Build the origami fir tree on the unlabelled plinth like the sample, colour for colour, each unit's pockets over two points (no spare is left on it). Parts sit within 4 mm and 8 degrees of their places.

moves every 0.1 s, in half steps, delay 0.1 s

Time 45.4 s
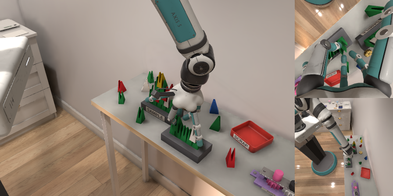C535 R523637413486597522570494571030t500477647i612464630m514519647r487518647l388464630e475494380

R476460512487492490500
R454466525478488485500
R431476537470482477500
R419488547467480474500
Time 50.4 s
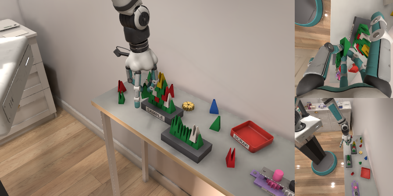C535 R497622437510599506599490497013t500485647i595469643m508512646r492512647l405469643e448475398

R535448462518576514500
R537452461516576515500
R540458458513576516500
R543464457512576520500
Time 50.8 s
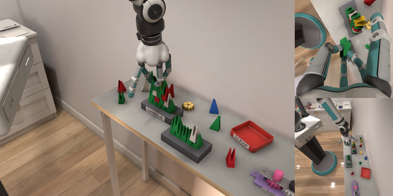C535 R505611429506599515581504442013t500485647i594470643m508512646r492512647l406469643e448469387

R543472457509576521500
R544478455504576521500
R544486455502574522500
R543492457501574524500
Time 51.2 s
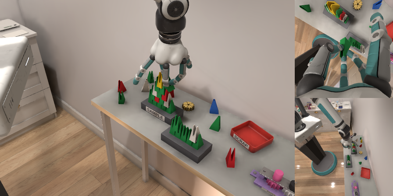C535 R515605420499598519533518407013t500485647i594470643m508512646r492512647l406469643e451468380

R540500458499576523500m500496499r501494497
R538506459497576525500
R535516462496574526500
R534526464494572526500
